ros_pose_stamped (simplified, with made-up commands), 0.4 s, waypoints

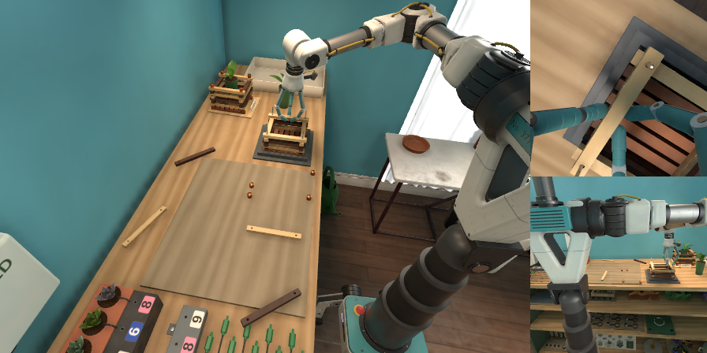R 448 -550 89, 1 -10 -99, 5 99 -10, 16, tips 0 -19 199, 11 7 198, -10 6 198. Base. Camera 461 407 721, 5 -70 -71, -99 -10 3
pose: {position: {x: 0.4482, y: -0.5500, z: 0.0892}, orientation: {x: 0.023, y: 0.998, z: -0.052, w: 0.008}}
gripper: {position: 0.0165}
thumb: {thumb_x: 0.0000, thumb_y: -0.0187, thumb_z: 0.1990}
index: {index_x: 0.0111, index_y: 0.0070, index_z: 0.1979}
middle: {middle_x: -0.0102, middle_y: 0.0064, middle_z: 0.1976}
base: {forward: 0.0000, left: 0.0000, turn_left: 0.000}

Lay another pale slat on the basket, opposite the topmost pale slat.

pose: {position: {x: 0.4482, y: -0.5488, z: 0.0987}, orientation: {x: 0.022, y: 0.998, z: -0.050, w: 0.007}}
gripper: {position: 0.0215}
thumb: {thumb_x: 0.0000, thumb_y: -0.0219, thumb_z: 0.1993}
index: {index_x: 0.0136, index_y: 0.0083, index_z: 0.1977}
middle: {middle_x: -0.0128, middle_y: 0.0078, middle_z: 0.1976}
base: {forward: -0.0001, left: 0.0001, turn_left: 0.000}
